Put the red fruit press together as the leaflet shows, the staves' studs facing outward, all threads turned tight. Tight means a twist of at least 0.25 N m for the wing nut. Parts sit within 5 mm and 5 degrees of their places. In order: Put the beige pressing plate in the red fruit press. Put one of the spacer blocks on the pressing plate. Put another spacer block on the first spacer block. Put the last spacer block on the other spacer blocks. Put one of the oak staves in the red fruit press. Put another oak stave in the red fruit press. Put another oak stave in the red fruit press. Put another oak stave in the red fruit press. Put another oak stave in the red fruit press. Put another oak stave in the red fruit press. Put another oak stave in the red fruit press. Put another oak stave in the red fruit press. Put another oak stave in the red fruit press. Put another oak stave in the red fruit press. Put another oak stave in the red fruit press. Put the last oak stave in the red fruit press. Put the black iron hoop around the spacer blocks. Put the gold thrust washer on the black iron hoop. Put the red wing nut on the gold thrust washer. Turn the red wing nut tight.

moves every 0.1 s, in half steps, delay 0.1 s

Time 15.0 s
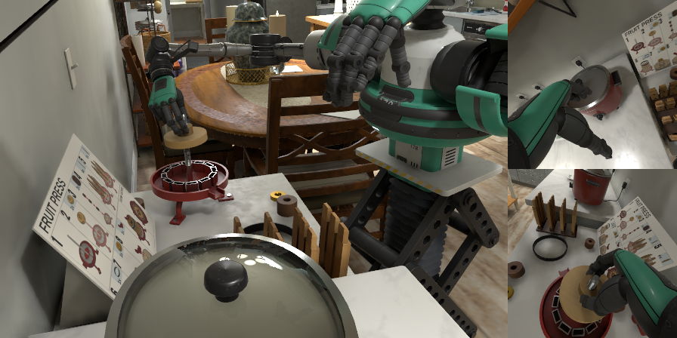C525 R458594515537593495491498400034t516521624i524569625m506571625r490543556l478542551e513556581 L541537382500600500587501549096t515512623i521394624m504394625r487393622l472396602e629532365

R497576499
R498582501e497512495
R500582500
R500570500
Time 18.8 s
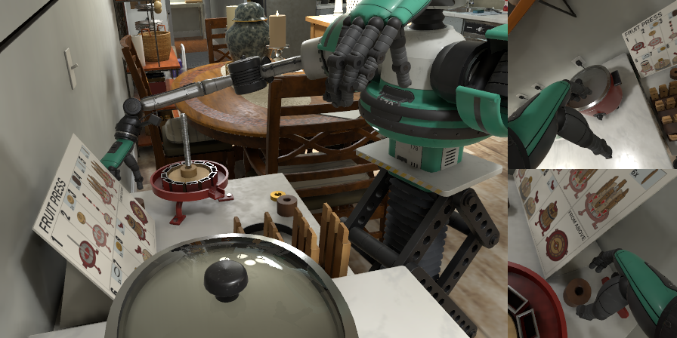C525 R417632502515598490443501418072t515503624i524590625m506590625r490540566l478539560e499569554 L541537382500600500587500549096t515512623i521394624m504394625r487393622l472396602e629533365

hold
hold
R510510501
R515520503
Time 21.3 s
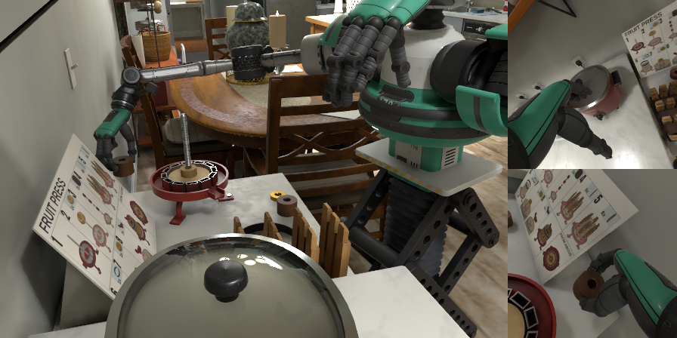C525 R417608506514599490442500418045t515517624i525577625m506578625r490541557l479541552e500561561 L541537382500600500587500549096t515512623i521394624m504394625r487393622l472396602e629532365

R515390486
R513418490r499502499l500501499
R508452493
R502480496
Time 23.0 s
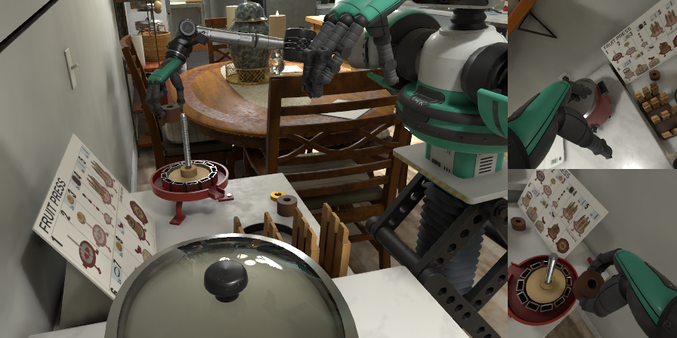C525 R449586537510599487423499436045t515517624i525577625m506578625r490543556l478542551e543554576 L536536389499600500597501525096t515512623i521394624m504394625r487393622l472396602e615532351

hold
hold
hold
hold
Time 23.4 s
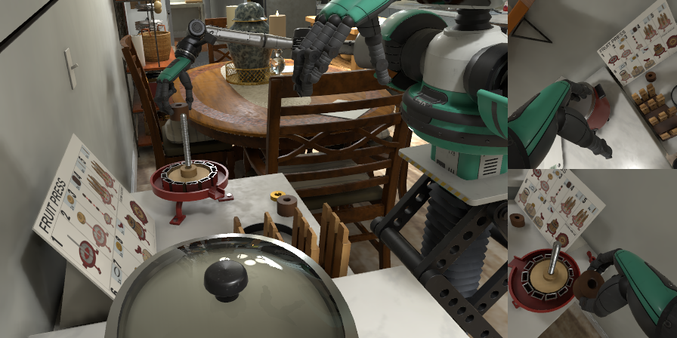C525 R451587541511598486422500437045t515517624i525577625m506578625r490543556l478542551e544554576 L534537391500600500597500523096t515512623i521394624m504394625r487393622l472396602e614532351

hold
R503488494
R501478486500502500500
R502458460500506500500
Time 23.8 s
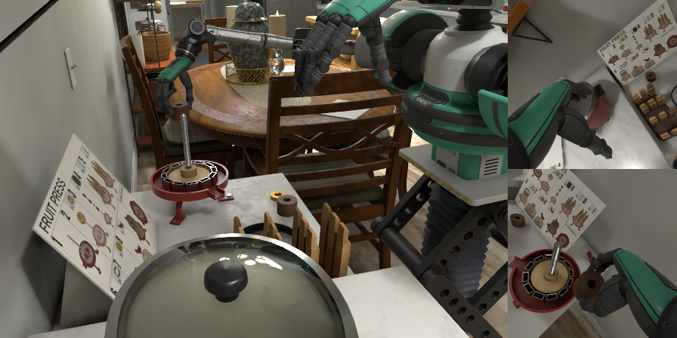C525 R451586540511598486422500437045t515517624i525577625m506578625r490543556l478542551e544554576 L535537390499600500597501524096t515512623i521394624m504394625r487393622l472396602e615532351

R506440431500508500500
R511440424500508500500
R513452432500508500500
R509476455
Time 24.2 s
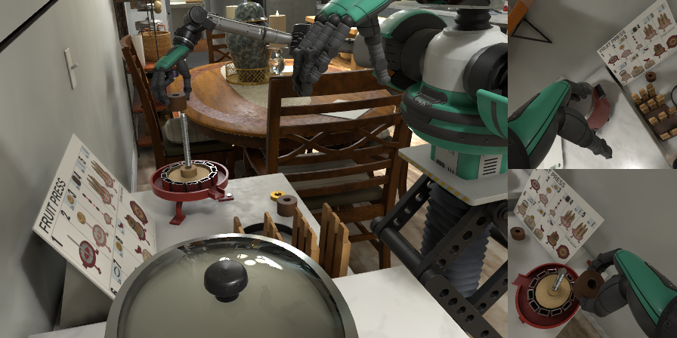C525 R452575528510598486419500441045t515517624i525577625m506578625r490543556l478542551e542551574 L534537391500600500597500524096t515512623i521394624m504394625r487393622l472396602e614532351

R503496482
hold
R501502502
hold
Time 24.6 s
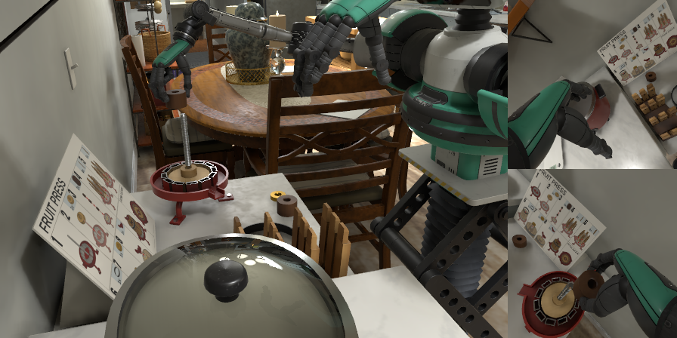C525 R453572522510598486418500443045t515517624i525577625m506578625r490543556l478542551e541550573 L534537391500600500597500524096t515512623i521394624m504394625r487393622l472396602e615532351

hold
hold
hold
hold
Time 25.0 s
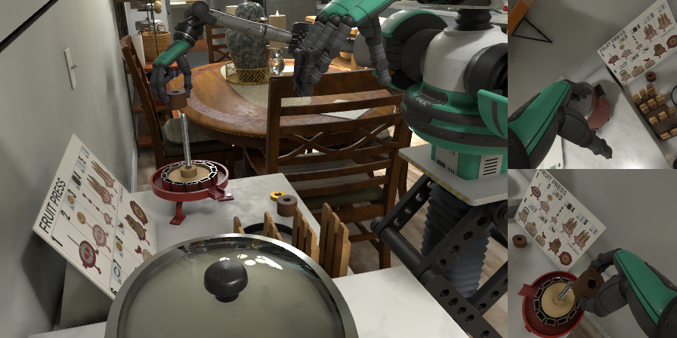C525 R453573522510598485418500443045t515517624i525577625m506578625r490543556l478542551e542550573 L534537391500600500597500524096t515512623i521394624m504394625r487393622l472396602e615532351

hold
R501498502
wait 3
R507502489
R515504477502500499500
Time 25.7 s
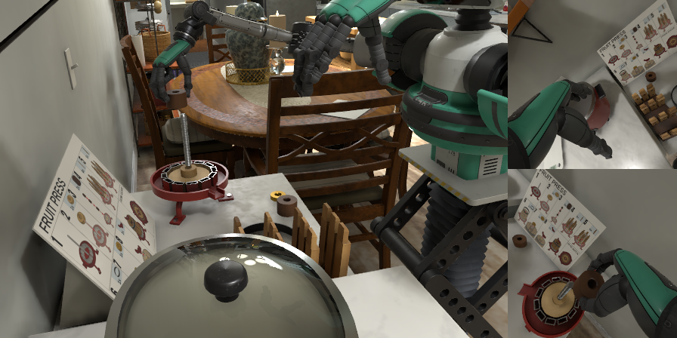C525 R453573522510598485418500443045t515517624i525577625m506578625r490543556l478542551e542550573 L534537391500600500597500524096t515512623i521394624m504394625r487393622l472396602e615532351

R521504472
R521506472
R512514481
R507522491
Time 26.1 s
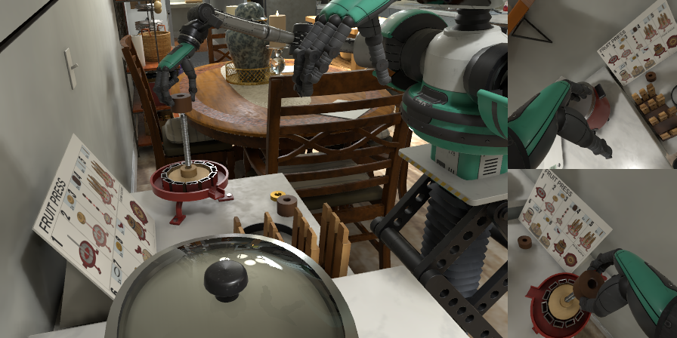C525 R457574516510599486418500443045t515517624i525577625m506578625r490543556l478542551e542551575 L534537391500600500597500524096t515512623i521394624m504394625r487393622l472396602e614532351

R502526499e507500508
R500532500497500499500e507504508
R499546503491500493500
R499562503483500487500
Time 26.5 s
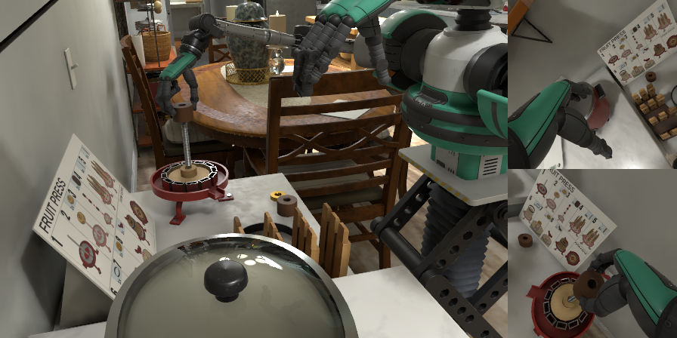C525 R458581515511598485418500443045t515517624i525577625m506578625r490543556l478542551e544552576 L534537391500600500597500524096t515512623i521394624m504394625r487393622l472396602e614533351

R498574504475500482500
R498582504473500481500t503526494m500488498
R498584504479500487500
R499578503489502493500
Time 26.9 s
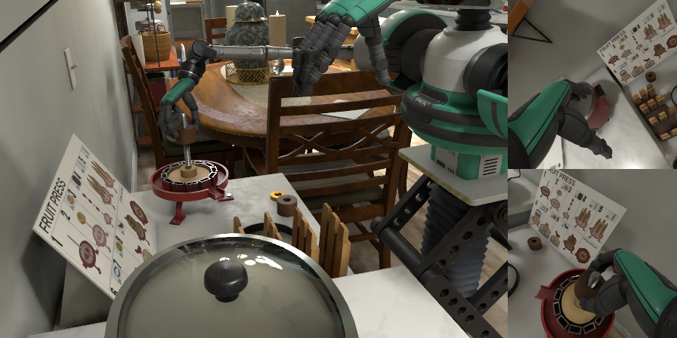C525 R458597516523592469418501442045t515517624i525577625m506578625r490543556l478542551e543559575 L534537391500600500597501524096t515512623i521394624m504394625r487393622l472396602e614532351

R500570500496502498500
R500564500
R502548499e501510497
R500530500
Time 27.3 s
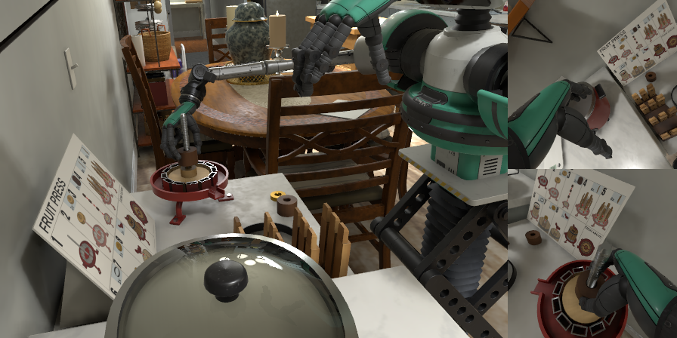C525 R457612516524591466418501443045t516517624i524577625m506578625r490543556l478542551e544565574 L534537391500600500597501524096t515512623i521394624m504394625r487393622l472396602e614532351

R500514500
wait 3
R503502501t500513498i499493499m500494499
Rt500501500i500500501m500499500
R500500500t500499500i500501500m500501500
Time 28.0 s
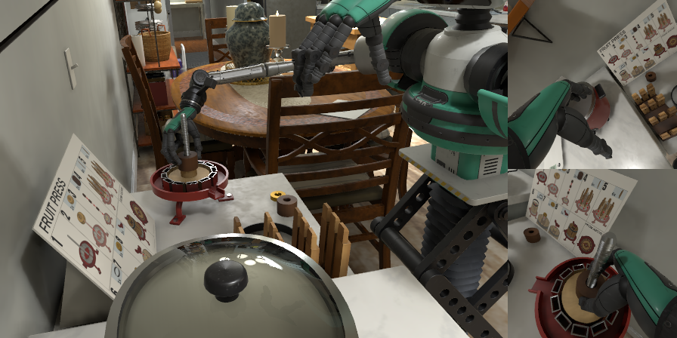C525 R457614516524591466418500443045t517517624i524577625m507578625r490543556l478542551e544566574 L534537391500600500597500524096t515512623i521394624m504394625r487393622l472396602e615532351

R500498500t500499500i500501500m500502500
Rt500498500i500502500m500502500
R501494502t500498500i500503500m500502500
R497478506t499492500i500508500m500508500r500499504l501498502
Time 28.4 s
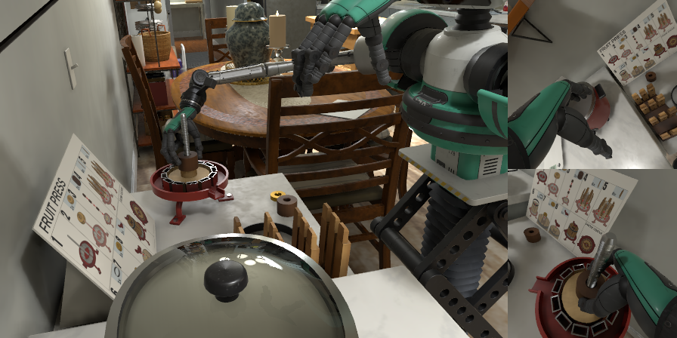C525 R457614516524591466418501443050t517514624i525579626m507580625r490543556l478542551e544566573 L534537391500600500597500524096t515512623i521394624m504394625r487393622l472396602e615532351

R490460515t499497500i499502500m500502500l500499502
R480428526t499494500i499505500m500506500r500498507l500499504
R475404536t499494500i499506500m500506500l500499503
R476390542500502500500r500501503l501498504
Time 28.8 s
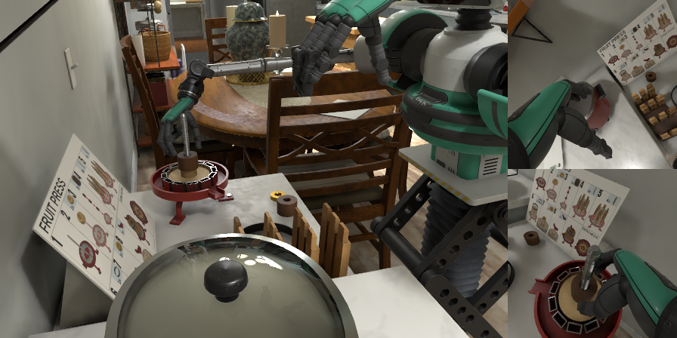C525 R455605519524591466418501443060t516509625i524584626m507585625r490541560l478541553e543563573 L534537391500600500597500524096t515512623i521394624m504394625r487393622l472396602e615532351

R484396544503506501500m500502500r500500502l501499503
R503422540504514502500r500500502l501499504e514466524
R525458531504524502500l500500502e543478554
R554500521505534501500r500499501l500500502
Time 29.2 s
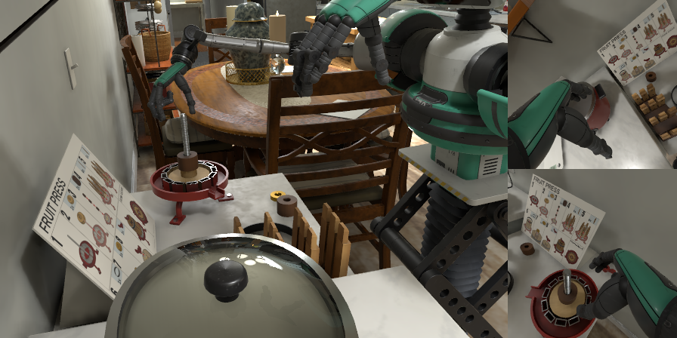C525 R452585528522591466415500448071t515504625i523590626m507590625r490541565l479539558e542555574 L534537390500600500597500524096t515512623i521394624m504394625r487393622l472396602e615532351

R575532514508540502500r500499501
R591554497509546504500
R602566480508548502500
R605572462509548499500
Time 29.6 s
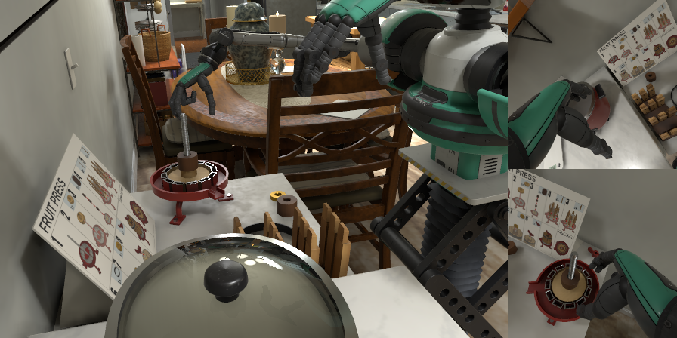C525 R466590531509594467403500475071t515503625i523590626m507590625r490540566l478539560e561554591 L534537391500600500597500523096t515512623i521394624m504394625r487393622l472396602e615532351

R602572452509546499500
R599572447509544499500
R597572443510542497500
R594568443510542497500
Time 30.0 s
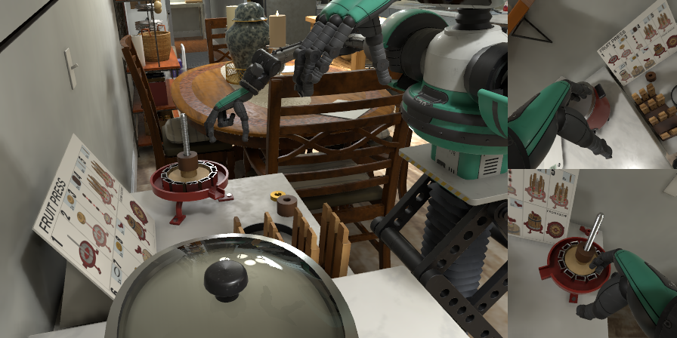C525 R488605522497596472400500510071t515503625i523590626m507590625r490540566l478539560e572553596 L535537390500600500597500524096t515512623i521394624m504394625r487393622l472396602e615532351

R593566441508540498500
R592566439508540498500
R592566439510538497500e417562437
R580558443509534495500e421566428
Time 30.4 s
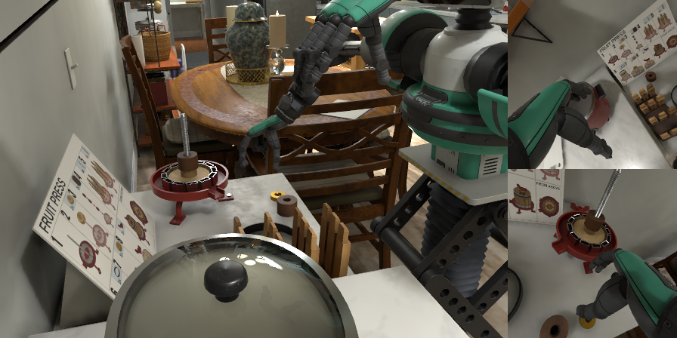C525 R508620510491597479408500539071t515503625i523590626m507590625r490540566l478539560e563561591 L534537391500600500597500524096t515512623i521394624m504394625r487393622l472396602e615532351

R567548452507528496500e438564430
R545538469505518497500
R522524487503508498500
R507512496
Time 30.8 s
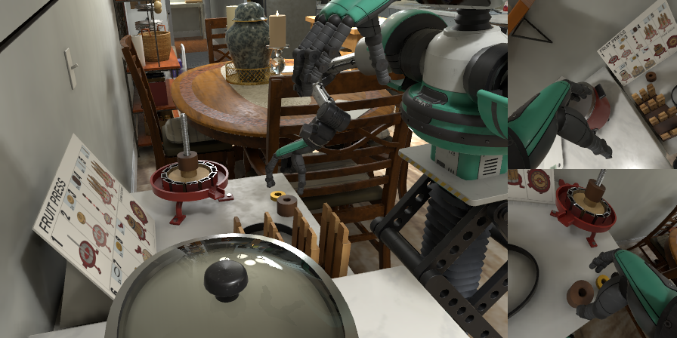C525 R522631501489598485418499557071t515503625i523590626m507590625r490540566l478539560e550573578 L534537390500600500597500523096t515512623i521394624m504394625r487393622l472396602e614532351

hold
hold
hold
hold
R498520501
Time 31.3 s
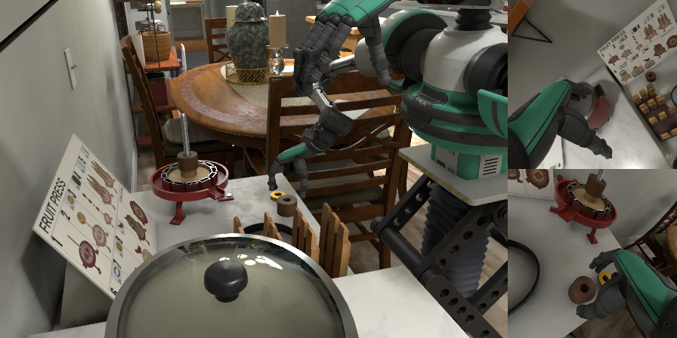C525 R523632500490598486418500558071t515503625i523590626m507590625r490540566l478539560e550574577 L534537391500600500597500524096t515512623i521394624m504394625r487393622l472396602e615532351

R497540502502500499500
R498544501
R500536500t500502500i500499500m500497500
R502520499t500508500i500494500m500492500
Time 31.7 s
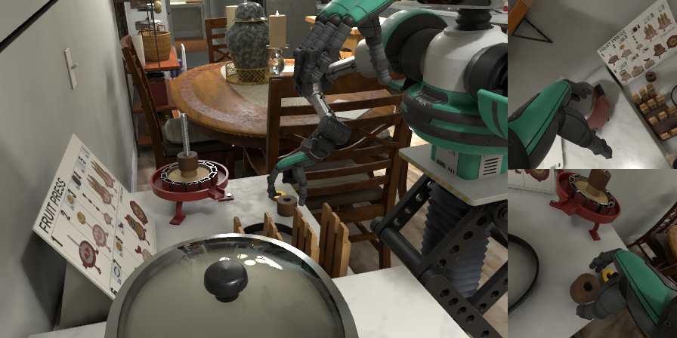C525 R523639501490599487418500558071t515503625i523590626m507590625r490540566l478539560e550577576 L534537391500600500597500524096t515512623i521394624m504394625r487393622l472396602e615532351

Rt500511500i500490500m500488500
R500500500t500511500i500490500m500488500
Rt500510500i500490500m500495500
Rt500498500i500495500
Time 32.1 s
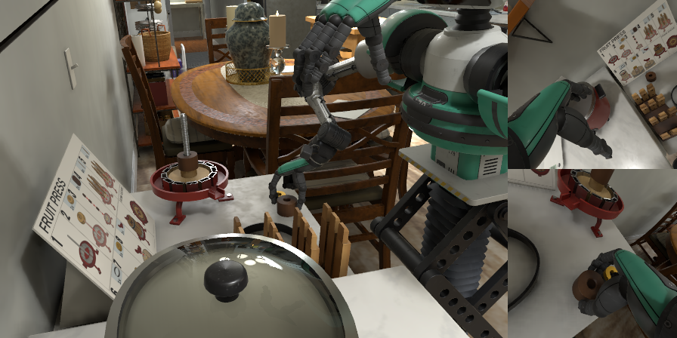C525 R523642500490599487418500558051t515514625i523581626m507578625r490540566l478539560e550578575 L534537391500600500597500524096t515512623i521394624m504394625r487393622l472396602e615532351

Rt500499500i500499500m500499500
Rt501509499i500495499m499494499r500500499l501500498
Rt502522496i499491498m499490497r500500497l501500497
Rt502527494i499488497m499488496
R500496500i499489498r500500497l501500497
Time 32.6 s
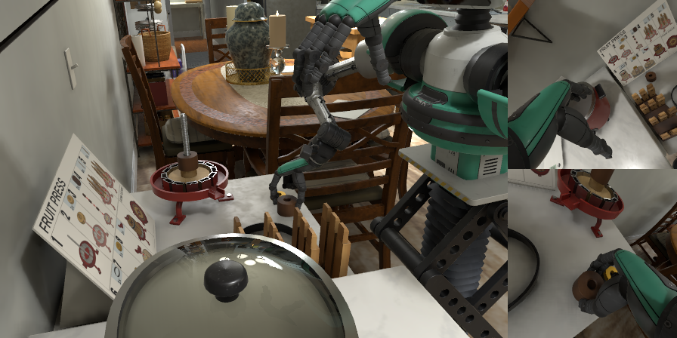C525 R523642500490599487418500558046t515515625i524576625m506576625r490540565l479539558e550578575 L534537391500600500597500524096t515512623i521394624m504394625r487393622l472396602e615532351

R500480500t501526494i499486497m500485496r500500497
R497458502l501500498
R482436508i498486498r500500497l500500498e496466514
R462418518500502500500
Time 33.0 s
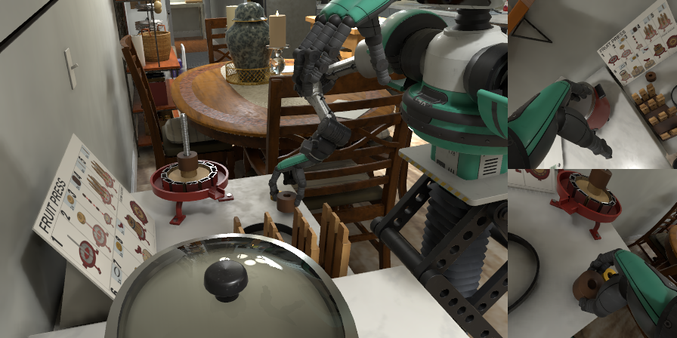C525 R522637501490599487418500558045t516516624i524575625m506576625r490540561l479539555e550576576 L534537391500600500597500524096t515512623i521394624m504394625r487393622l472396602e615532351

R439408527t501527494i498489498r500501497l500500498
R424406533500502500500
R417406537
R417406540r500501498l500501499
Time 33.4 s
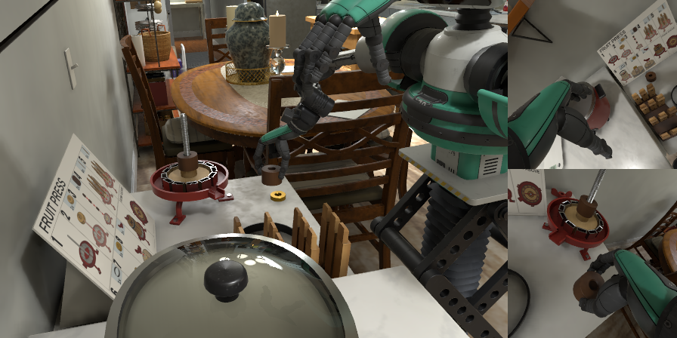C525 R510619506490599487419500559044t515516624i524574625m506576625r490540558l479539553e551566581 L534537391500600500597500524096t515512623i521394624m504394625r487393622l472396602e615532351

R418406541
R418404541e501464506
R417406540r499502499l500501499e493466500
R415406536
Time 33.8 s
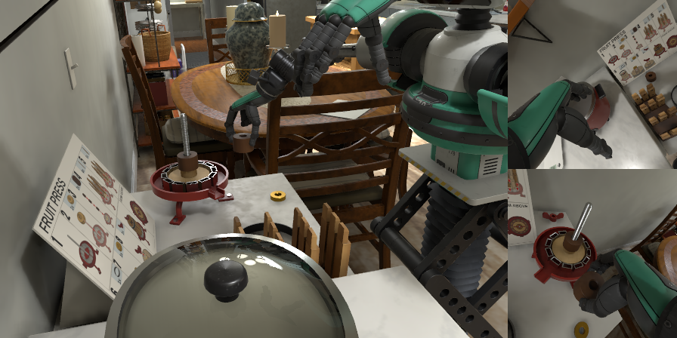C525 R492598514490599486419500559044t515516624i524574625m506576625r490541557l478540552e552558584 L534537391500600500597501524096t515512623i521394624m504394625r487393622l472396602e615532351

R411412529
R406416522
R412432512501498502500
R424450505
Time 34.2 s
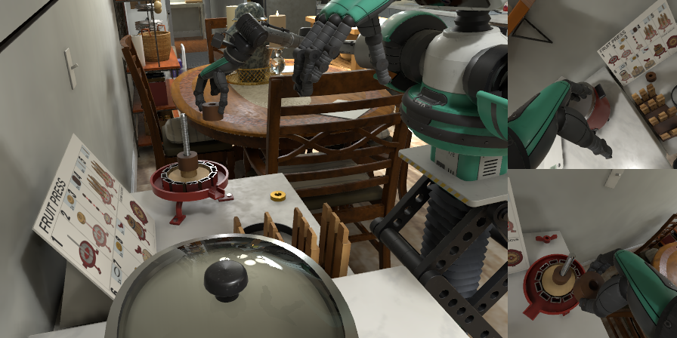C525 R473579521491599486419500559044t515516624i524574625m506576625r490543556l478541551e547553580 L534536391499600500597501524096t515512623i521394624m504394625r487393622l472396602e614533351

R453474502
R479496500499500503500
R494502501
R498502501
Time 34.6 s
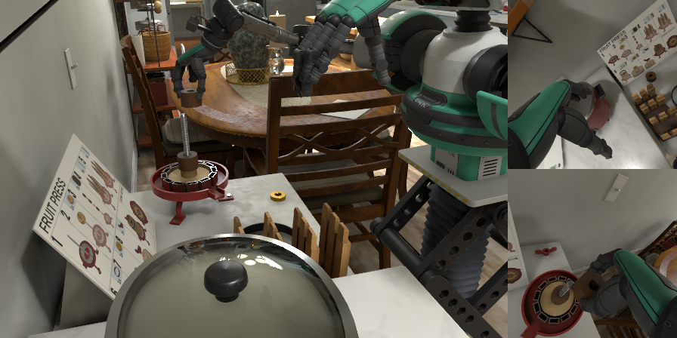C525 R462572522490599486418500558044t515516624i524574625m506576625r490543556l478541551e542552574 L534537390500600500597500524096t515512623i521394624m504394625r487393622l472396602e614533351

hold
hold
hold
Rt500527494m501486496l500501500
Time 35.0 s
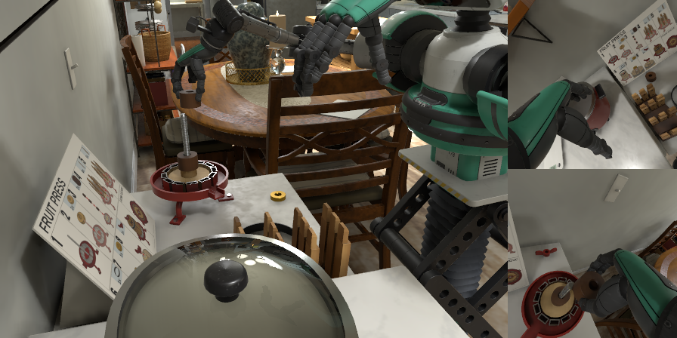C525 R462573522490598486419500558044t515516624i524574625m506576625r490543556l478541551e542552574 L534537391500600500597500524096t515512623i521394624m504394625r487393622l472396602e614533351

R497500495
R488502484502500499500
R483504475
R480504470502500499500
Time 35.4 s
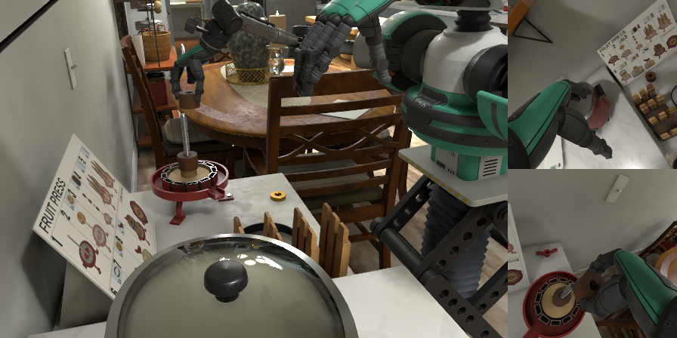C525 R461573520490599487419500558044t514516624i524574625m506576625r489543556l478542551e541552573 L535536391499600500597501524096t515512623i521394624m504394625r487393622l472396602e614533351

R483510475503500501500
R490518487503500501500e493498488
R498524497
R500526500
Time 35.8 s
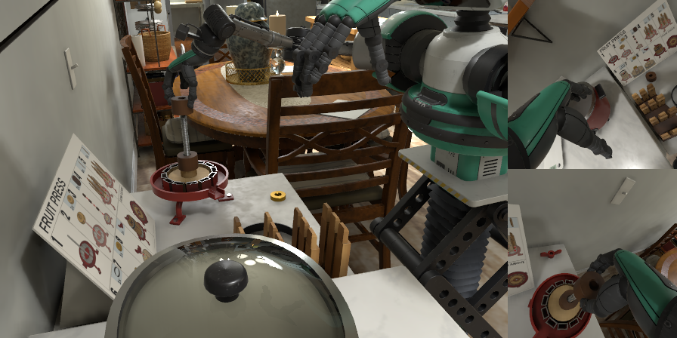C525 R457576515491599488418499558044t514516624i524574625m506576625r489543556l478542551e538552568 L534537390500600500597500524096t515512623i521394624m504394625r487393622l472396602e614533351

R501540502495500503500
R502552503487500510500t503527494
R502568503479500515500
R503578505470500520500
